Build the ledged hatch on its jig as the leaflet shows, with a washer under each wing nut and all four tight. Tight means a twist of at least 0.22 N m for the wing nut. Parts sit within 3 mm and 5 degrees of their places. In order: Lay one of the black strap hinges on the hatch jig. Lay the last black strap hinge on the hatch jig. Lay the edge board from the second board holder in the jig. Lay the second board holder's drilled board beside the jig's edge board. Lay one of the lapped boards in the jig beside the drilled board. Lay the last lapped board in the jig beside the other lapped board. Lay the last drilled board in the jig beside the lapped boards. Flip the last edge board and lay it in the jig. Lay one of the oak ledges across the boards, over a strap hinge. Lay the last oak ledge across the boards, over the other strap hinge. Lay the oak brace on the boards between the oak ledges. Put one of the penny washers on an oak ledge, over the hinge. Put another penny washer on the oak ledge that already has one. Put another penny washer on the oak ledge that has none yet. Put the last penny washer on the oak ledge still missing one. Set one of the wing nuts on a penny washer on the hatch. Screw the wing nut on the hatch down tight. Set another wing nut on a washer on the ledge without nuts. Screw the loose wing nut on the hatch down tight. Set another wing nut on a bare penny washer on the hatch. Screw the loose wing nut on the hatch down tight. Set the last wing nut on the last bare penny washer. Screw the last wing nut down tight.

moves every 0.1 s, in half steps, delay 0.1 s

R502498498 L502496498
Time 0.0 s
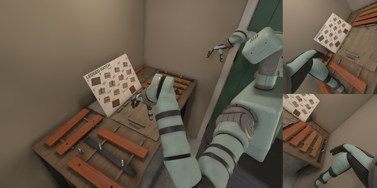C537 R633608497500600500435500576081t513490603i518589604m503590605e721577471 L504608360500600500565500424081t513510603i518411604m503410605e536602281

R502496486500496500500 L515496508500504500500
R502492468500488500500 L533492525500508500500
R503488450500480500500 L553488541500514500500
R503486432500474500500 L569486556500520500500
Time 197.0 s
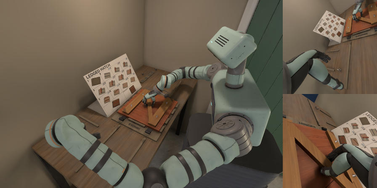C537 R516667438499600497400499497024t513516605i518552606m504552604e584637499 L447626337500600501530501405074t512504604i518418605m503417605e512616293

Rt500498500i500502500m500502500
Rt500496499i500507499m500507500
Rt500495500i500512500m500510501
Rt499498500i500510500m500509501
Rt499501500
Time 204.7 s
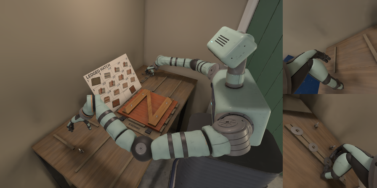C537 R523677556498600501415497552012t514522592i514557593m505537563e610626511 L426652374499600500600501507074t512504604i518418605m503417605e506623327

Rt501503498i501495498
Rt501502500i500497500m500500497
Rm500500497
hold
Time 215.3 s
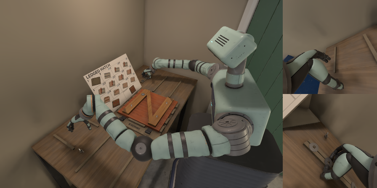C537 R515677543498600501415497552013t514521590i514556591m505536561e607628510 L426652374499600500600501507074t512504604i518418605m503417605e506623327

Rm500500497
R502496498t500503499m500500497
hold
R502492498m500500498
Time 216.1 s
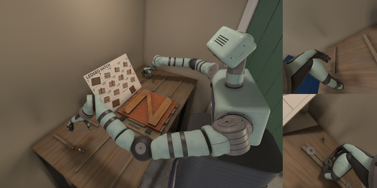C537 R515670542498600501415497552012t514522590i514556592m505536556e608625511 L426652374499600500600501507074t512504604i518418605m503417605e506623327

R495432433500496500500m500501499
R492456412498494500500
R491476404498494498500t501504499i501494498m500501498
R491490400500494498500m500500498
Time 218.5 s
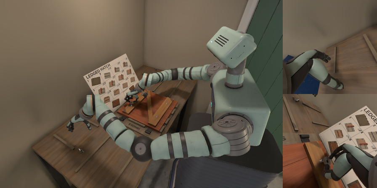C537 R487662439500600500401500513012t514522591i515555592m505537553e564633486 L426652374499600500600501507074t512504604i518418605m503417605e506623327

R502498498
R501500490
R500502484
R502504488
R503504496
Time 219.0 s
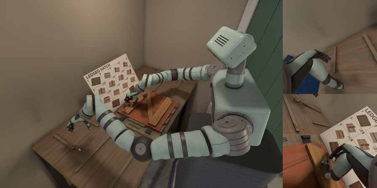C537 R487663437500600500401500513012t514522591i515555592m505537553e563634485 L426652374499600500600501507074t512504604i518418605m503417605e506623327

R502504498
R503502496
R504500499
R506500501
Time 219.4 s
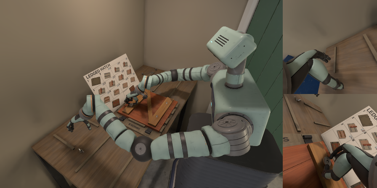C537 R487665436500600500401500513012t514522591i515555592m505537553e563635484 L426652374499600500600501507074t512504604i518418605m503417605e506623327

R502500502
R499498504
R500498502
R498498500
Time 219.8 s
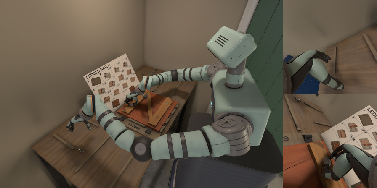C537 R487665436500600500401500513012t514522591i515555592m505537553e564635485 L426652374499600500600501507074t512504604i518418605m503417605e506623327

R500500498t500505498i500496499
R502502498t501505498i500498500
R502504498t501505498
R500502500
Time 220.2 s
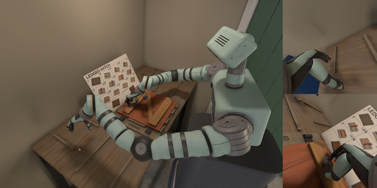C537 R487666436500600500401500513007t514523590i516549589m505537553e564635484 L426652374499600500600501507074t512504604i518418605m503417605e506623327

hold
R500498500
Ri500499500
hold
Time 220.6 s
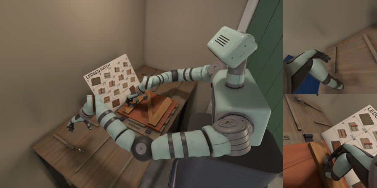C537 R488666436500600500401500513006t514525590i516549590m505537553e564636485 L426652374499600500600501507074t512504604i518418605m503417605e506623327

hold
hold
R500496498t500502499
R500494498t500501500i500499500
Rt500499500i500501500
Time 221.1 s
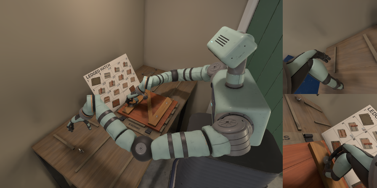C537 R488666436500600500401500513005t514525591i516549590m505537553e564636485 L426652374499600500600501507074t512504604i518418605m503417605e506623327

Rt500498500i500502500
Rt500497500i500503500
R502496500t500497500i500503500
Rt500494500i499509501m500499503
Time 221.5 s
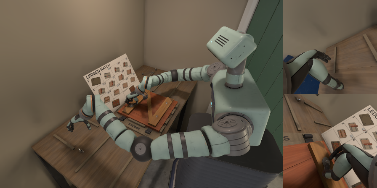C537 R487666436500600500401500513009t514522591i516550590m505537553e564635484 L426652374499600500600501507074t512504604i518418605m503417605e506623327

Ri498509501m500500505
Ri499508501m500500505
R504498503i499504501m500500505
Rm500500504
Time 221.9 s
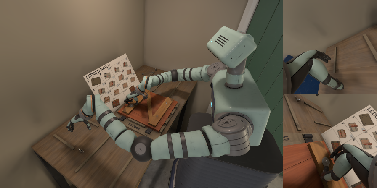C537 R487666436500600500401500513019t514517591i514560591m505537558e564635485 L426652374499600500600501507074t512504604i518418605m503417605e506623327

Rm500500504
hold
hold
R505472505t500499500i500502500
R512450516
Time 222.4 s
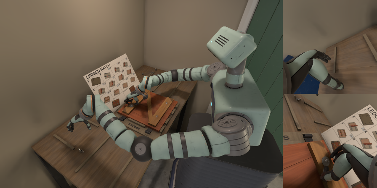C537 R487666437500600500401500513019t514517591i514561592m505537562e564635485 L426652374499600500600501507074t512504604i518418605m503417605e506623327

R526456544500502500500
R539474574500506500500
R547488589500506500500
R548498591500506500500
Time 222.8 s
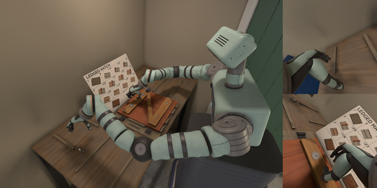C537 R492658446499600500401499515021t514516591i514563592m505537562e570631493 L426652373499600500600501507074t512504604i518418605m503417605e506623327

R548502591500506500500
R549504589500506500500
R547504589500506498500
R544502593500506498500
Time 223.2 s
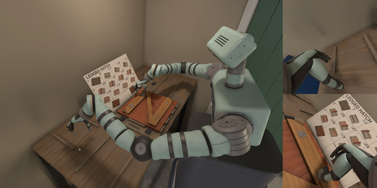C537 R503658467498600500402499520021t514516591i514563592m505537562e587628504 L426652374499600500600501507074t512504604i518418605m503417605e506623327

R542502592502506500500
R540504592502508500500
R538504594500508500500
R536504594500508500500
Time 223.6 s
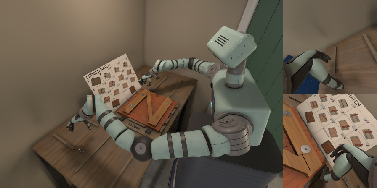C537 R512660488499600500403499525021t514516591i514563592m505537562e604623511 L426652374499600500600501507074t512504604i518418605m503417605e506623327

R534504595502510500500
R530504595502510500500
R528506595500510500500
R525506596500512500500
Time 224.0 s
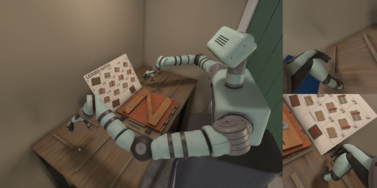C537 R519661509499600500405499531021t514516591i514563592m505537562e616616513 L426652374499600500600501507074t512504604i518418605m503417605e506623327

R523506598502512500500e512504500
R523506598502512500500
R521506596502512500500
R521506596502512500500
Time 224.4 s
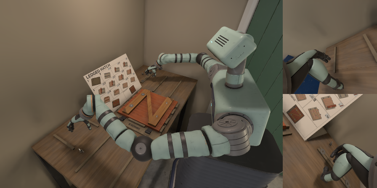C537 R524664531499600500408499539021t514516591i514563592m505537562e620615514 L426652374499600500600501507074t512504604i518418605m503417605e506623327

R521506596502512500500
R519506595502512500500
R519506595502510500500
R518508589504510501500
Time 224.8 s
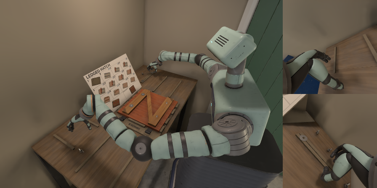C537 R528665551498600500411498546021t514516591i514563592m505537562e617618513 L426652374499600500600501507074t512504604i518418605m503417605e506623327

R512518560504508501500
R506526529502504500500
R503516508502502500500
hold
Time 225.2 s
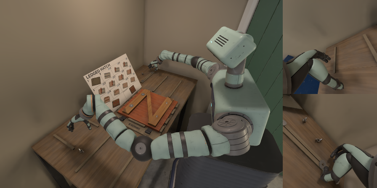C537 R531669568498600501414498551021t514516591i514563592m505537562e611622512 L426652374499600500600501507074t512504604i518418605m503417605e506623327

hold
hold
hold
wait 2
R501494496
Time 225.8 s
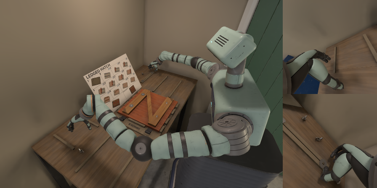C537 R531671569498600501415497552021t514516591i514563592m505537562e610623512 L426652374499600500600501507074t512504604i518418605m503417605e506623327

hold
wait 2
R501512496
R501526496
R501526496
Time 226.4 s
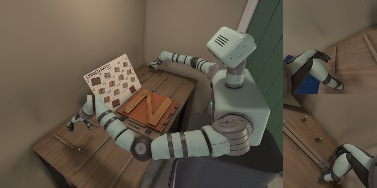C537 R531672569498600501415497552021t514516591i514563592m505537562e610623512 L426652374499600500600501507074t512504604i518418605m503417605e506623327

R501516496
R503506496
R503500496
hold
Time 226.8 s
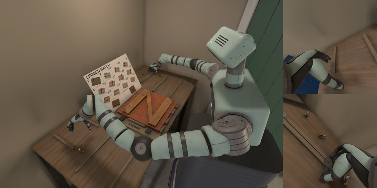C537 R530677568498600501415497552021t514516591i514563592m505537562e609626511 L426652374499600500600501507074t512504604i518418605m503417605e506623327

Rt500504500i500497500
Rt501509500i501491500
Rt501512499i502488500
Ri502489500
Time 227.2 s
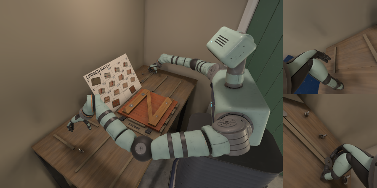C537 R530677568498600501415497552014t514521591i514558592m505537562e609626511 L426652374499600500600501507074t512504604i518418605m503417605e506623327

Rt499497499i500499499
Rt500500498i500497497m500500498
Rm500500497
Rt500504498i500496498
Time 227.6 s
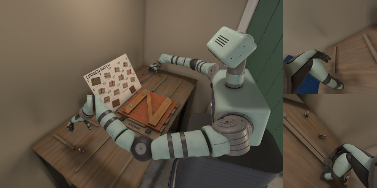C537 R530677568498600501415497552013t514520590i515556591m505537561e609626511 L426652374499600500600501507074t512504604i518418605m503417605e506623327

Rm500500497
Rt500503499
Rm500500497
R503492496
R502476486500496500500
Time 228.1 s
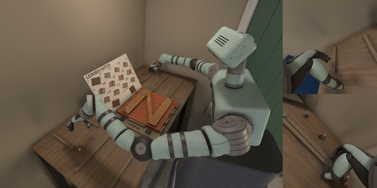C537 R530677568498600501415497552013t514521590i514556592m505537558e609626511 L426652374499600500600501507074t512504604i518418605m503417605e506623327

R504460472500490500500
R509460447500480500500
R513470421500470500500
R512476411498466500500
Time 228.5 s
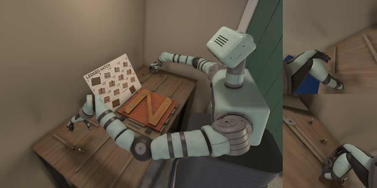C537 R531672564498600501412497547013t514521590i514556592m505537556e615622512 L426652374499600500600501507074t512504604i518418605m503417605e506623327

R512478409498466500500
R512478411498466500500
R512476411496464499500
R512476409496464499500
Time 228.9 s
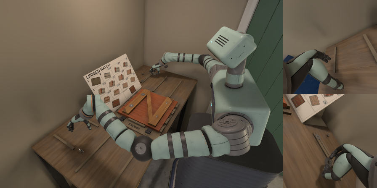C537 R533668545498600502403497524013t514521590i514556592m505537556e626616513 L426652374499600500600501507074t512504604i518418605m503417605e506623327

R512476409498464498500
R512476411498464498500
R512478411498466500500
R514478411498466500500
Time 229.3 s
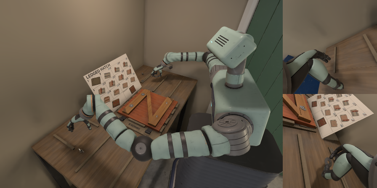C537 R536663526499600501400499497013t514521590i514556592m505537556e631611513 L426652374499600500600501507074t512504604i518418605m503417605e506623327

R514476409498464500500
R512476411498464500500
R511478415498466498500
R511482433498474498500
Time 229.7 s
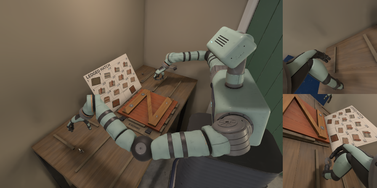C537 R538659506499600500404499471012t514522590i514556592m505537556e633609512 L426652374499600500600501507074t512504604i518418605m503417605e506623327

R508486453498482500500
R506490473498490502500
hold
hold
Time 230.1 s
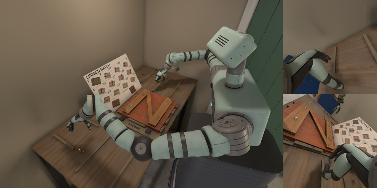C537 R540656494499600500411499455012t514522590i514556592m505537556e633608513 L426652374499600500600501507074t512504604i518418605m503417605e506623327

hold
B499504500
B495516500
B491529500
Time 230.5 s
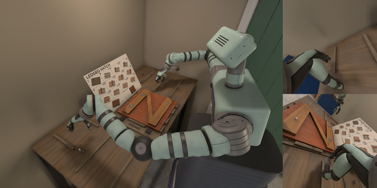C537 R540657493499600499411499454012t514522590i514556592m505537556e633608512 L426652374499600500600501507074t512504604i518418605m503417605e506623326

B489535500
B490532500
B494521500
hold
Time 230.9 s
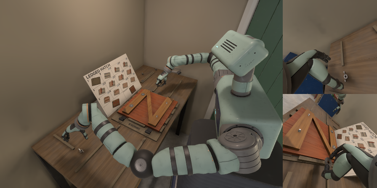C537 R540655477499600500411499454012t514522590i514556592m505537556e633608498 L426652357499600501600501507074t512504604i518418605m503417605e506623312

R502508516498500500500
hold
R504494497
hold
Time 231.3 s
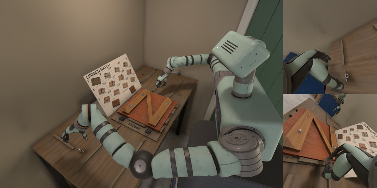C537 R539657477499600499411499455012t514522590i514556592m505537556e632608496 L426652358500600499600500507074t512504604i518418605m503417605e505623311

hold
hold
hold
hold
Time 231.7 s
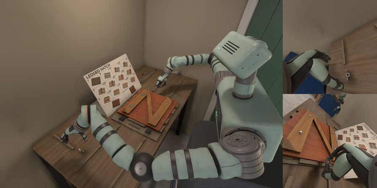C537 R540656476499600500411499454012t514522590i514556592m505537556e632608496 L426652357499600500600501507074t512504604i518418605m503417605e505623310

hold
R505496476500492500500 L503516494
R508498457500484500500 L503540494
R510500441500478500500 L503560496
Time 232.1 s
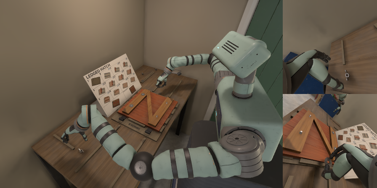C537 R540657476499600499411499454012t514522590i514556592m505537556e632608496 L426652357499600500600501507074t512504604i518418605m503417605e506624310

R512502427500472500500 L502566498
R513502421500470500500 L502556498
R513500421500468500500 L503538496
R513502421500468500500 L503518496
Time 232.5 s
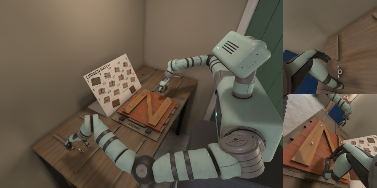C537 R542658460499600500423499436013t514522590i514556592m505537556e629611496 L426667357500600500600500507074t512504604i518418605m503417605e507629310

R512504427500472500500
R509514449500482500500
R504522472500490500500
R502514488
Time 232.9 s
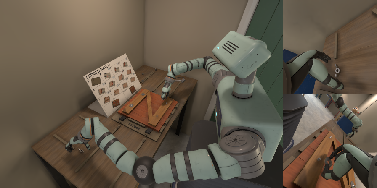C537 R544660445500600501438500422013t514522590i514556592m505537556e623616497 L426670357499600500600501507074t512504604i518418605m503417605e508631311

hold
hold
R502498498
R504498499 L502498498500498498500
R513500494498500500500
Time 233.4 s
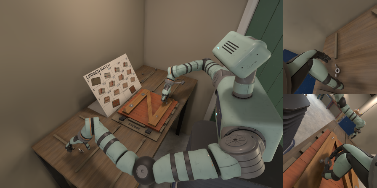C537 R544662444500600500439500421013t514522590i514556592m505537556e622619496 L426670357499600500600501507074t512504604i518418605m503417605e508630310

R522504487 L504496499
R517504490
R509504495
R503504496
